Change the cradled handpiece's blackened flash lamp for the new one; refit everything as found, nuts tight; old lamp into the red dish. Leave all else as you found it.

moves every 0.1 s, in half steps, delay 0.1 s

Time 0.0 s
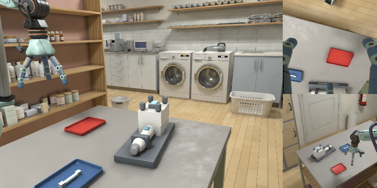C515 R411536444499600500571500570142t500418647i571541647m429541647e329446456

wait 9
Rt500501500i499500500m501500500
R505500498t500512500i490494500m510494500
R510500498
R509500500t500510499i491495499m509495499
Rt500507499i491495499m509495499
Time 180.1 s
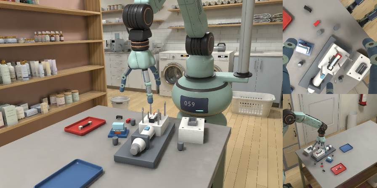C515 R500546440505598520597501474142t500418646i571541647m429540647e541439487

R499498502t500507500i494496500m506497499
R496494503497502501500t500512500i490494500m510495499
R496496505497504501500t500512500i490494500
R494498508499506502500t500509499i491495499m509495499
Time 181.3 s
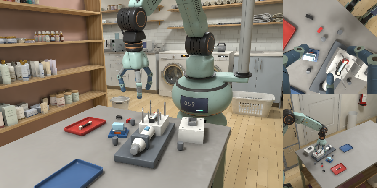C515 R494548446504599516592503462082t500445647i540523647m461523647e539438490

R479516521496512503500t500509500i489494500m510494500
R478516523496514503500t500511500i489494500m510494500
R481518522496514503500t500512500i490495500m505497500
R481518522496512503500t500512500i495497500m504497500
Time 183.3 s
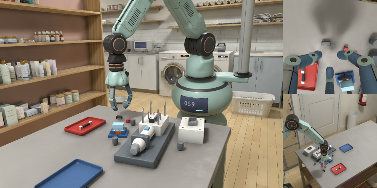C515 R474570467500600502563502422037t500473647i523513647m477513647e525443496

R494516508497508501500
R494514504497508501500
R497512501
R499512502500504500500
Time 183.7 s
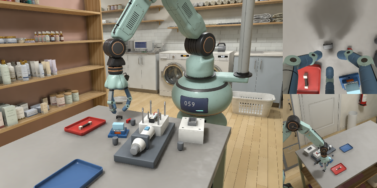C515 R473573468500600501558500419037t500473647i523513647m477513647e523444496

R499510502
R500506500499502502500
hold
hold
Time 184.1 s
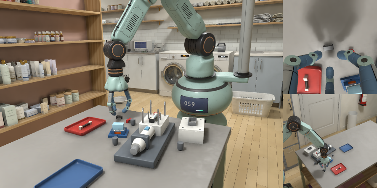C515 R473575468499600500557501418037t500473647i523513647m477513647e522445496

hold
R501516507501482498500
R501532512501466498500
R500536509500474500500
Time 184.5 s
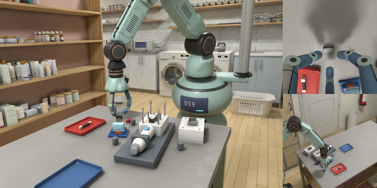C515 R473577469500600501564500423037t500473647i523513647m477513647e521446495

R500530504t500506500i494497500m505497500
R500516500t500504499i498499499m502499499
R500506500t500505498i493496497m507496497
Rt500505500i495497500m504498500
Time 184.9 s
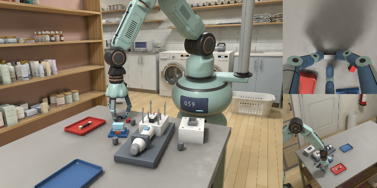C515 R473582470500600500570500428030t500477646i520512646m480512646e519449494

Rt500499501i501500501
Rt500498501
Rm503498501
Rt500502499i498498499m501500500
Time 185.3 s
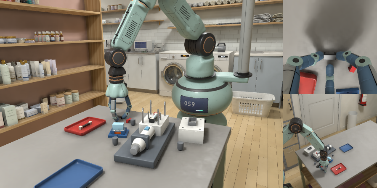C515 R473582470500600500570500428028t500476647i520512647m483510647e519449494

Rt500506498i493496497m504498497
Rt500509497i489494496m508496496
R500498500t500508497i490494496m508495496
R500492500i492492496
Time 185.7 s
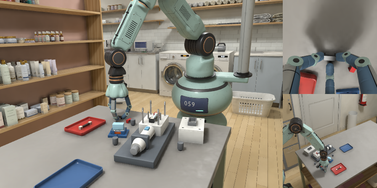C515 R473582470500600500570500428022t500478646i517512646m487508645e518449494

R500484500t500508497i494491496
R500474500i495490496
R500468500
R500478500
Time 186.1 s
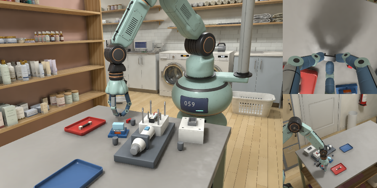C515 R473578470500600500570500428017t500479646i515512646m493504642e520447495

hold
Rt500507497i496489496
hold
R501498498
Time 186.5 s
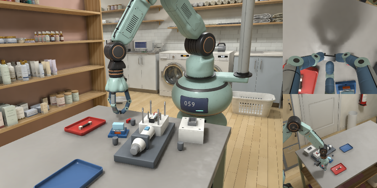C515 R473576470500600500570500428017t500479646i516512646m493504642e521446496

R508484488
R519470474
R535458450
R549448431500498500500
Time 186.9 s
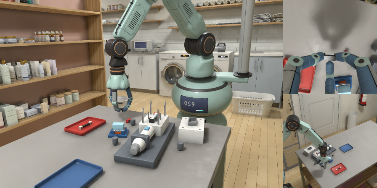C515 R476572466500600500569500428017t500479646i517511646m493504642e524444496

R558444417
R563446413
R563448411
R562450410498498499500
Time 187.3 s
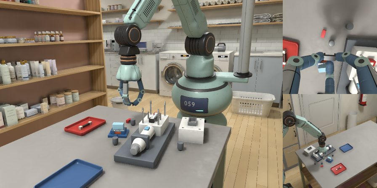C515 R489560448499600501570501429017t500479646i517511646m493504642e534439493

R564456409
R563464413
R552480425
R539502443499498497500
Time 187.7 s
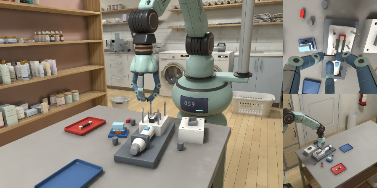C515 R502551429499600500571501429017t500479646i517511646m493504642e542437488

R522530468
R506548487
R501552498
R500544500
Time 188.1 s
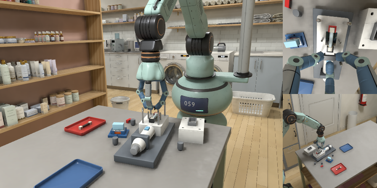C515 R506558422500600500571500430017t500479646i517511646m493504642e543442483

R500524500i495489496
hold
hold
hold
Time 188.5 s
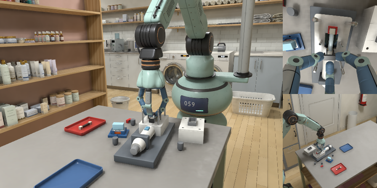C515 R507562423500600500571500430018t500478646i518510646m493504642e541444480

R500500500
R500502500500502500500t499509497i493490496
R500504500502506501500m501500499
R500506500503508499500i492490495
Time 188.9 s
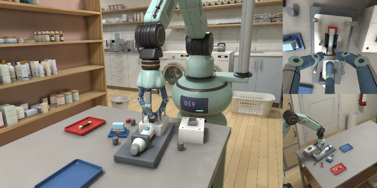C515 R506563423500600500570500429018t500478646i518510646m493504642e541444480

R501508498503508499500
R500508500503506499500
R500506500
R500504500
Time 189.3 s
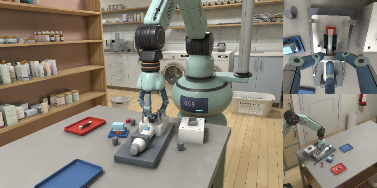C515 R507564423501600502567501426017t500479646i518510646m494504641e541445479

R500504500
hold
R500502500
R500504500
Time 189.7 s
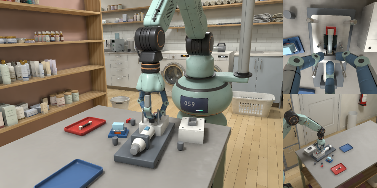C515 R506565422501600502567501426017t500479646i518510646m494504641e541446479

R500508500
R500506500
hold
hold
Rt500504498i496494498
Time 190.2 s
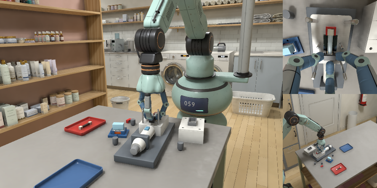C515 R506566422501600502567501426017t500479646i518511646m494504641e540446478

Rt500499500i500499500
Rt500498500i502501500m498501500
Rt500496500i504502500m496502501
Rt500496500i504502500m495503501
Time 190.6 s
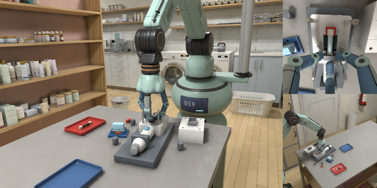C515 R506566422501600502567501426020t500477647i519512647m493504641e540446478

hold
Rt500499500m492505502
Ri501500500m490505503
Rm491505503
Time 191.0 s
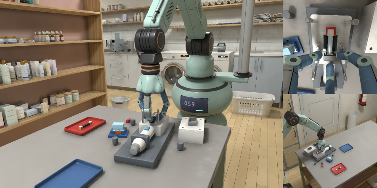C515 R506566423501600502567501426030t500473647i522513647m486508643e540446478

Rm493504503
hold
hold
R500488500497504501500
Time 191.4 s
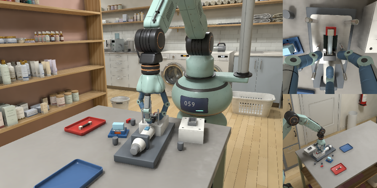C515 R506566423501600502567501426036t500473647i523513647m478513646e540446478

R500478500497506501500
R502478505497504501500
R502484510499504502500m499500500
hold
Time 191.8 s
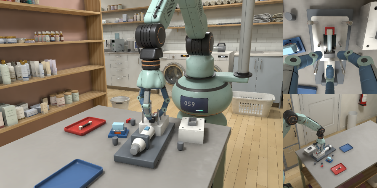C515 R507562423500600500564500424036t500473647i523513647m478513646e541444480

hold
R500500500
Rt500505500i496497500m504498500
hold
Rt500505500i495497500m504498500
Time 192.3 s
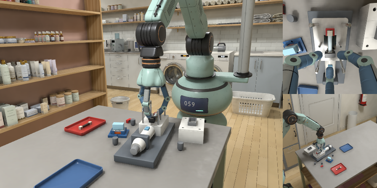C515 R507561424499600500564501423037t500474647i523513647m477513646e542443481

Rt500505500i495497500m504498500
Rt500505500i495498500m504498500
Rt500505500i495497500m504498500
Rt500505500i495497500m504498500
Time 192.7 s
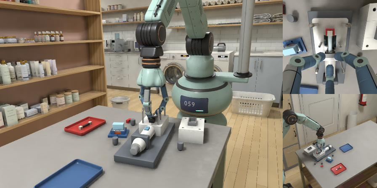C515 R507561424499600501564501423022t500481647i516509647m482510647e542443481

Rt500505500i495497500m504497500
Rt500505500i495497500m504497500
Rt500505500i495497500m504497500
Rt500505500i495497500m505498500
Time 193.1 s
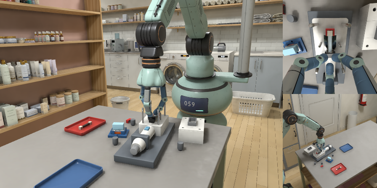C515 R507561424499600501564501423011t500487647i511506647m487507647e542443481

Rt500505500i495497500m505498500
Rt500505500i495498499m505498500
Rt500504500m505497500
R500502500t500502499i496498498m502498499
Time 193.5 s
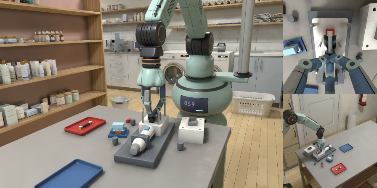C515 R507561424499600501564501423001t500492647i507504648m492505647e542443481

R500508500t500505497i493495496m506496496
R500514500t500506497
R500516500i493495496m506497497
R498520499
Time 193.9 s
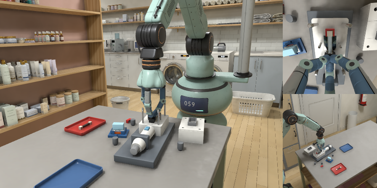C515 R507562424499600500564501423000t500493647i506504647m493504647e542443481

R498528499t500508496i490494494m509495495
R498530499t500511495i486491492m513493493
Rm512493492
Rt500510495
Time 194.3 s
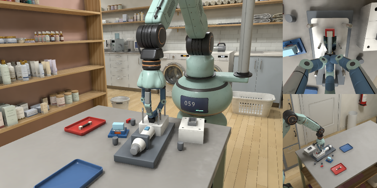C515 R507563424499600500564501423000t500494647i506504647m493504647e541444480

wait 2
R498520499
R498510499
R498502499
R498494499i487492492m511493493
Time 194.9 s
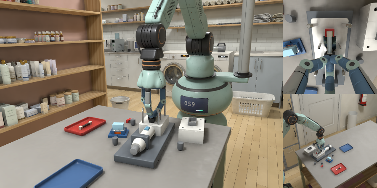C515 R507563424500600501564501423000t500494647i505504647m493504647e542444481

R498494499t500503497i494496495m505497496
R500496500t500490499i507503498m493504499
Rt500481500i516508499m485508500
Ri516509501m485509501
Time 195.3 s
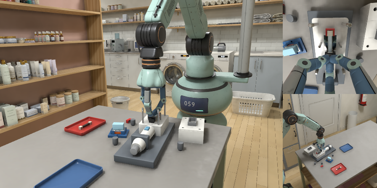C515 R507562424499600501564501423000t500492646i506504646m492504646e542443481

Ri512507501
Rt500496500
hold
hold
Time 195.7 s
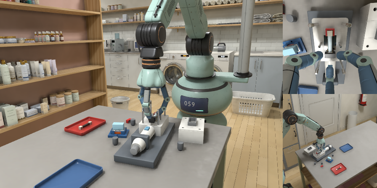C515 R507562424499600501564501423035t500475647i522513646m478513647e542443481

R499510497
R498518495
R498520495
R498518495
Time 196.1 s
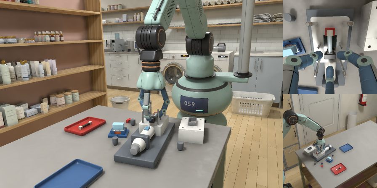C515 R506564423499600501564501423036t500474647i522513646m477513647e541444480

hold
hold
R500500500t500506500i495497500m506497500
Rt500502499i498499499m503498499
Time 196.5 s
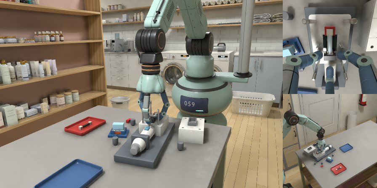C515 R506566422499600501564501423035t500474647i522513646m477513647e541446479

Rt500505498i494496498m507496497
Rt500501500i501500500m505497500
Rt500499501m503498501
Rm502499501
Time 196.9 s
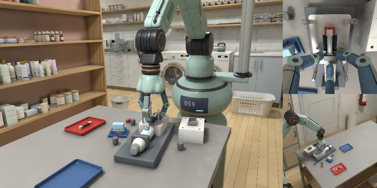C515 R506566423499600501564501423027t500477646i520512646m484509646e541446479

Rt500501500i498499500
Rt500506498i493496498m505497497
Rt500509496i489494495m509495495
Rt500509496i489493495m509495495
Rt500509497
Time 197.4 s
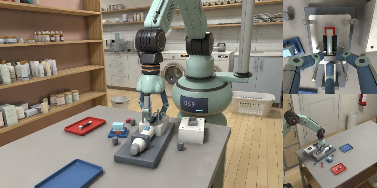C515 R506566423499600501564501423020t500479646i518512646m490506643e541446479

R499496497t500508497
R499494497
Ri491492495
R500496500498500499500
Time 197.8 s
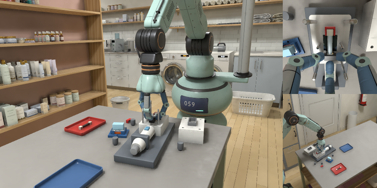C515 R506566423499600501564501423016t500479646i518512646m494503641e541446479

hold
R499496497500500500500
hold
hold
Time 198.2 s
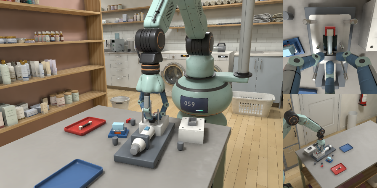C515 R506566423500600500564500423016t500479646i518512646m494503641e540446479

R500500500
hold
hold
hold
R500500500
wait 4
Rt500503499i496496498
Rt500499500i501500500
Rt500498500i502501500m498501500
Rt500496500i504502500m496502501
hold
